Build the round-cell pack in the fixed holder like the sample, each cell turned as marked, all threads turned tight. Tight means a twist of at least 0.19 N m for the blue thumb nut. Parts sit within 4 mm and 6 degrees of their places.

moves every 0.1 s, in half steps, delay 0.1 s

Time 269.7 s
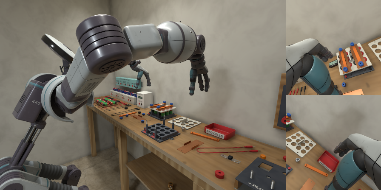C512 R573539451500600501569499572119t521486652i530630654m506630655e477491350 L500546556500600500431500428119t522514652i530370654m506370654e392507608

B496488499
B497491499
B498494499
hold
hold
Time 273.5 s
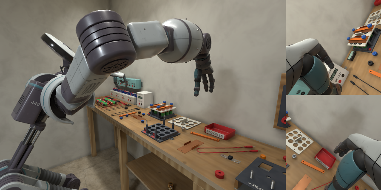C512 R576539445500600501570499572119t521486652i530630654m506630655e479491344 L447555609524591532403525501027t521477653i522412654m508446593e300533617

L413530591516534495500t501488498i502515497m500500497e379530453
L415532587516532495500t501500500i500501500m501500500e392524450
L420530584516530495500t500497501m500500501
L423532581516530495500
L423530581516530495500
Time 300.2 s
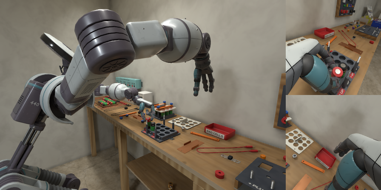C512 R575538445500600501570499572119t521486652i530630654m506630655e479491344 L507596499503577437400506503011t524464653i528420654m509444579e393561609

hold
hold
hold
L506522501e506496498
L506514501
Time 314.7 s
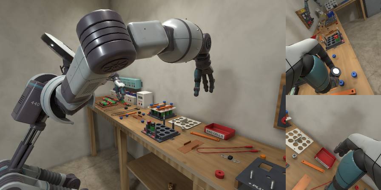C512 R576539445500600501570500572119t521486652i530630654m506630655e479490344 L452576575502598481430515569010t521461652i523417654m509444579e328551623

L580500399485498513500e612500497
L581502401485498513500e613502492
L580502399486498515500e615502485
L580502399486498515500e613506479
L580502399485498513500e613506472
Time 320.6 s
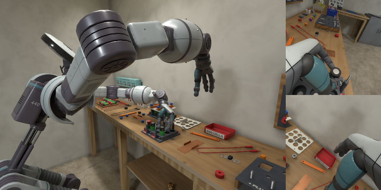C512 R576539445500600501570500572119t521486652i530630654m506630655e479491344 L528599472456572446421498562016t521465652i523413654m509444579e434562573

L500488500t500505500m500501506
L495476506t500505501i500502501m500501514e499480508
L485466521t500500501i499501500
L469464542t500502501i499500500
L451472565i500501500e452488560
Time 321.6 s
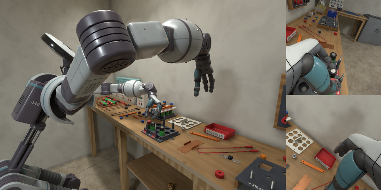C512 R576539445500600501570499572119t521486652i530630654m506630655e479491344 L506589501457572446421499561022t521471653i522413655m509445592e410556599

L427496600503502500500e412498559
L424496600505502496500e405498557
L424496600507504490500e405492553
L424496600512504486500e399486549
L423496598515504484500e396482544
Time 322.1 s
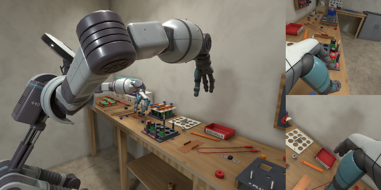C512 R576539445500600501570499572119t521486652i530630654m506630655e479491344 L487588528462578451422501562022t521471653i522413655m509445592e385554614

L423498598517504480500e392484539
L423498598517504480500e390488533
L423498598517504480500e388488527
L423498598517504480500e382488522
L422498597517502480500e382494515
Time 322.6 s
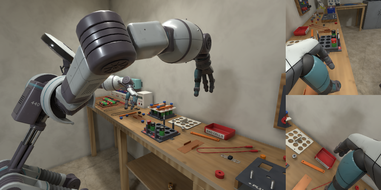C512 R576539445500600501570499572119t521486652i530630654m506630655e479491344 L466588555478591465424506564022t521471653i522413655m509445592e354551623

L424498596517502480500e384496508
L424500596517504480500e390496502
L422502597517504480500e388498496
L423502598517502480500e386498490
L422502597517502480500e394498484
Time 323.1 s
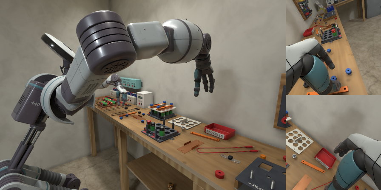C512 R576539445500600501570499572119t521486652i530630654m506630655e479491344 L446589581497598481427511567022t521471653i522413655m509445592e322551622

L424502596517504480500e393498479
L424504596517504480500e399498474
L424504596517502480500e400498469
L424504596517502480500e409494467
L424508596517502480500e415494465
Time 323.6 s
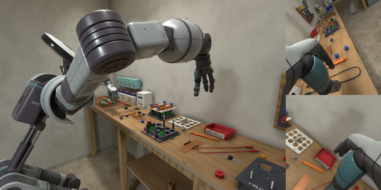C512 R576539445500600501570499572119t521486652i530630654m506630655e479491344 L428589605514599495431514571022t521471653i522413655m509445592e299550617

L424508596517502480500e418492463
L422508597517502480500
L422508597517502480500
L424510596517502480500
L425512597517502480500
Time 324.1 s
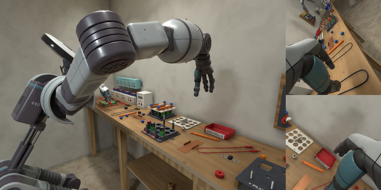C512 R576539445500600501570499572119t521486652i530630654m506630655e479491344 L406591634536593511436516575022t521471653i522413655m509445592e273548605

L425514597517502480500
L424514596517502480500
L424518596517502480500
L425522594520502480500
L429530592519500481500
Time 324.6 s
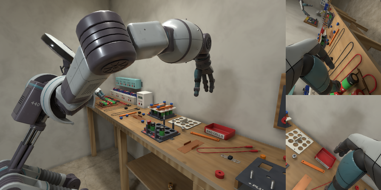C512 R576539445500600501570499572119t521486652i530630654m506630655e479491344 L386595661553581524441515579022t521471653i522413655m509445592e264547598

L434534586517500480500
L446534569515502484500
L463526547512500489500
L480516527506500495500
hold
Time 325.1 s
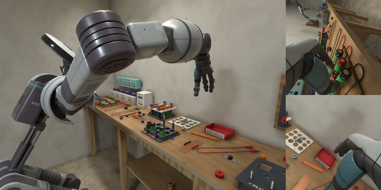C512 R576539445500600501570499572119t521486652i530630654m506630655e479491344 L374601677564570532444514581022t521471653i522413655m509445592e263547597

L500502500
hold
L500500500
L500504500
L500510497502500499500
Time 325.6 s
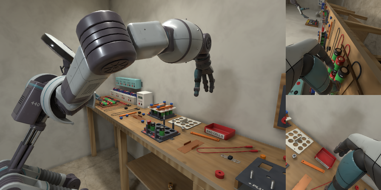C512 R576539445500600501570500572119t521486652i530630654m506630655e479491344 L374602678563570532444514581022t521471653i522413655m509445592e263548597

L501520494503500500500
L499528496
L499530496501500502500
L499522498
L500512500t500496500i500504500
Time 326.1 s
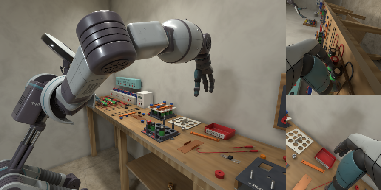C512 R576539445500600501570500572119t521486652i530630654m506630655e479491344 L374608677563570533443512582021t521471653i523414655m509445592e263548597

L500508500t500495500i499500500
Lt500495500i500499500
Li501505499
Lt502486496i503517496m500500498
Lt503473491i505529491m500501496
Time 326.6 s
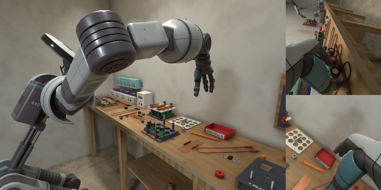C512 R576539445500600501570500572119t521486652i530630654m506630655e479491344 L374609677563570533443512582018t521469654i523415655m509445592e263548597

Lt505462486i507537486
Lm500500496
Lt503461486i502536486m500500496
L502510496t508464487m500500496
Lt515466487i490524489m500500496
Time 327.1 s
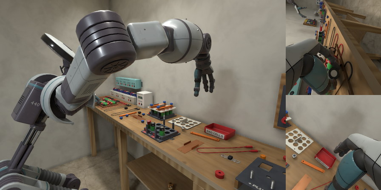C512 R576539445500600501570499572119t521486652i530630654m506630655e479491344 L373608677563570533443512581006t512463651i538428652m509446586e263548597

Lt518465487i492525488m500500496
Lt519465487m500500496
Lt518468489i495525489m500500496
L503504498t517471491i493522491m500499497
Lt517472491i495521491
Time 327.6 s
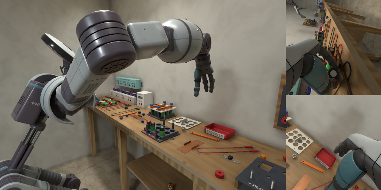C512 R576539445500600501570500572119t521486652i530630654m506630655e479491344 L374609677563570533444512582011t520465653i525422654m509445579e263549597

L503496500t511474492i502521492m500499499
Lt508475493i502521493
L499502498500500500500t506476493i502520493
L499502498t505477493
hold
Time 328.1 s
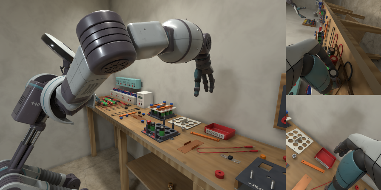C512 R576539445500600501570500572119t521486652i530630654m506630655e479491344 L374608677563570534444511582012t523465653i523421654m509444579e263548597

Lt504478493
L502496499t504478494
L504486495498500501500
L514470485497500502500t502479494
L528450467495498506500
L547438446490498510500
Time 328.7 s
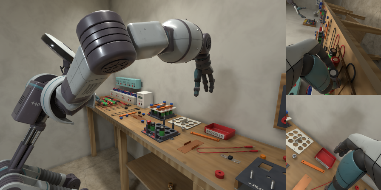C512 R576539445500600501570500572119t521486652i530630654m506630655e479491344 L375606675562571533443512582012t525466653i523421654m509445579e262548597

L560438426487498512500t500479494
L573450414486496515500
L579460408486496515500
L581468404485498513500t500479494i504520493
L581474404485498513500
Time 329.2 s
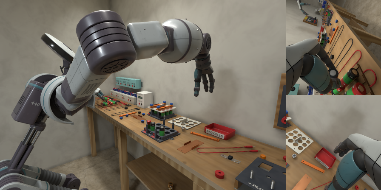C512 R576539445500600501570500572119t521486652i530630654m506630655e479491344 L393591653550583526439513578012t523466653i523421654m509445579e264547598

L582476403485498513500
L582480403485496513500t500479494e545512531
L581482404485496513500e556510536
L581482404483498515500e560512538
L582486403483498515500e572516541
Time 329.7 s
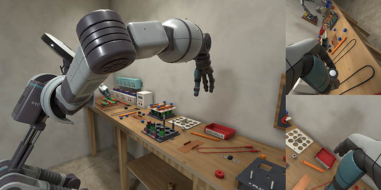C512 R576539445500600501570500572119t521486652i530630654m506630655e479491344 L415586626537591516434515574012t519465653i525421654m509445579e278551607

L582486403485496513500e576516539
L582488403485496513500e583512539
L581486401485498513500e590506538
L582488403485498513500
L582490403485496513500
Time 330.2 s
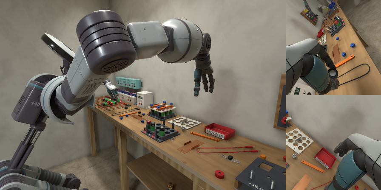C512 R576539445500600501570500572119t521486652i530630654m506630655e479491345 L437583599524597503430515570012t519465653i525421654m509445579e302554618

L582490403485496513500
L582492403485496513500e611498523
L582492403485496513500e612492517
L582490403487496512500e617494511
L582492403487496512500e620500504
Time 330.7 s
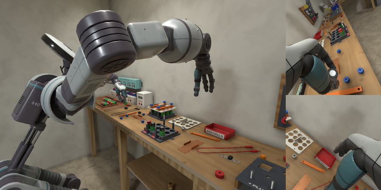C512 R576539445500600501570500572119t521486652i530630654m506630655e479491344 L458581572510599490425514565012t519465653i525421654m509445579e333553623

L581496401485496513500e622500497
L582494403485496513500e620496491
L582496403487498512500e618496485
L582496403487496512500e618496478
L581496404485496513500t502480495i502521493e618496471
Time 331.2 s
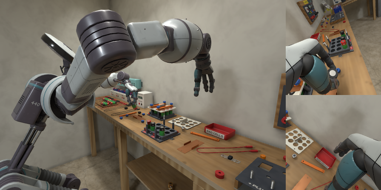C512 R576539445500600501570500572119t521486652i530630654m506630655e479490344 L478580548498598479422511561012t519465653i525421654m509445579e360553621

L581496404485496513500e617496464
L582498403487496512500e611502458
L582498403487496512500e611502451
L582498403485496513500e609500445
L582500403485496513500e601506441
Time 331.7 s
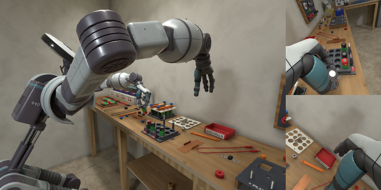C512 R576539445500600501570500572119t521486652i530630654m506630655e479491344 L500579521485593466418508557012t517466653i524422654m509445579e392552611

L583498404487494512500e600506434
L583498404487494512500e594508429
L581500404485496513500e594508421
L580500407485496511500e585508420
L578504410485496511500e577508419
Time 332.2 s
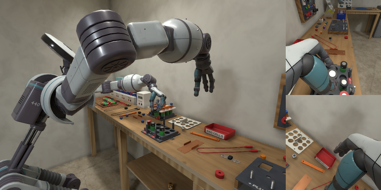C512 R576539445500600501570500572119t521486652i530630654m506630655e479491344 L521579494473585454416503554012t517466653i524422654m509445579e419553591

L564502426487496509500e562486432
L545502447492496506500e540474453
L525498474497496502500e521478475
L510498493e507486492
hold
